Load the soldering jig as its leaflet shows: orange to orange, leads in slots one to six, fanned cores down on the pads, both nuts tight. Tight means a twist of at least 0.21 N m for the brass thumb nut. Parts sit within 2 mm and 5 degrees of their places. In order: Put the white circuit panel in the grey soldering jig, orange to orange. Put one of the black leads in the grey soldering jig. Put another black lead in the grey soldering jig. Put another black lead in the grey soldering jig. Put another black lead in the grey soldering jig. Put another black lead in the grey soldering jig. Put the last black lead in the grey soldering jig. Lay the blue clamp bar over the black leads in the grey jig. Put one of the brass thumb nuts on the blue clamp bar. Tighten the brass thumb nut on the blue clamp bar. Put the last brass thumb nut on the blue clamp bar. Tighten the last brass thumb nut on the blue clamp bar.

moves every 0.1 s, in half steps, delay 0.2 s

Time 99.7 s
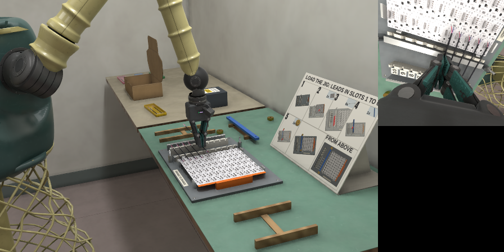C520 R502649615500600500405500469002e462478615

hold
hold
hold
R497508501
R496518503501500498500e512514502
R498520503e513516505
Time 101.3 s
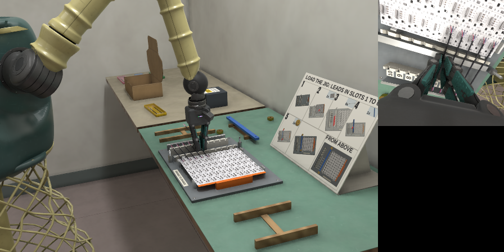C520 R501653615500600500405500469010e464481618

R500494500e495498504
R500488500e488494509
R500478500e479488518
R498468503500500500505e468482528
R495452513e449474547
R492446530500500500510e434474568
R485456567e430486584
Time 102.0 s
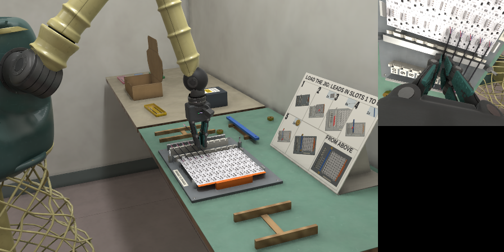C520 R501649615500600500405501469010e459478622

R481472599500498500506e432498593
R478486616e435506592
R477492618499498502503e439512585
R477496618e443516578
R477502618e445520574
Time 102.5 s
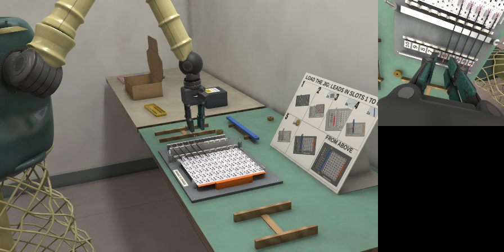C520 R498639635501600500405501468026e441475644

R477508618e448526572
R478514614503498499500e454528566
R481522595e472530553
R487530573e489530540
R495538538e512528520
